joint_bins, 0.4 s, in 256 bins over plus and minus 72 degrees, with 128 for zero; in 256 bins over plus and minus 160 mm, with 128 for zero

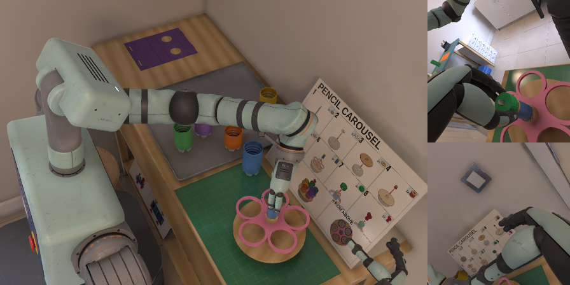R joints 10 79 28 97 -75 66 -131, 494 -403 367, 24 97 -7, 90 -25 -37, 81, tips 13 -10 103, 18 89 104, 3 90 105. L joints 92 3 -41 50 133 -117 -30, 472 -146 183, 1 0 -100, 66 75 1, 27, tips 15 -19 104, 18 -59 106, 3 -58 105. Torso joints 210. Base. Camera 49 -641 1116, 30 58 -75, 89 -45 1

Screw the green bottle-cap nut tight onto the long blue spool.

128 128 128 129 128 128 128 255 128 128 128 128 128 128 128 128 128 117 142 123 164 100 160 168 123 127 133 128 128 122 128 128 123 128 128 128 128 128
